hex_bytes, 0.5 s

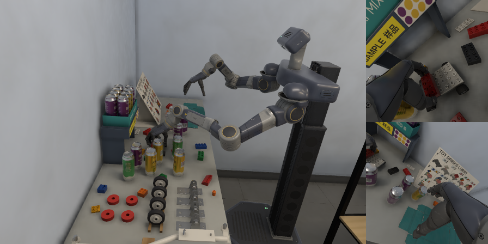R 104 502 1529, 0 100 0, -100 0 8, 96, tips 15 -12 123, 21 106 124, 4 106 125, -13 107 122, -28 104 102. L -95 695 1211, 0 100 0, 100 0 -4, 57, tips 16 -12 124, 24 -84 125, 6 -84 125, -10 -43 56, -22 -42 51. Base. Camera 1568, 3 42 91, 100 -6 0

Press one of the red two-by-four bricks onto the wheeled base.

8008008008008008000008008008008008008008008008008008008008008008007F081184F7EA7E28008EA800800800800800800800800800800800800800800800800800800
